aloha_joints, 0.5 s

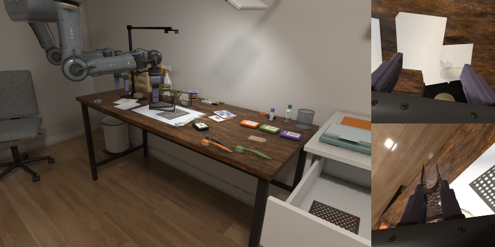R joints -11 0 16 110 19 -101 3, 344 -375 160, 0 1 -100, 61 79 0, 26. L joints 9 -3 -17 84 -8 -93 25, 462 100 123, 0 0 -100, 0 100 0, 94. Torso joints 671. Base. Camera -435 -1273 491, 70 62 -37, 67 -75 1
[0.152, -0.056, -0.299, 1.461, -0.135, -1.623, 0.439, 1.00, -0.184, 0.006, 0.281, 1.923, 0.334, -1.762, 0.055, 0.27, 0.671, 0.000, 0.000, 0.000]

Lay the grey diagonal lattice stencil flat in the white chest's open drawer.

[0.152, -0.055, -0.300, 1.461, -0.135, -1.623, 0.440, 1.00, -0.163, 0.007, 0.534, 1.908, 0.417, -1.792, 0.053, 0.27, 0.671, 0.000, 0.000, 0.000]
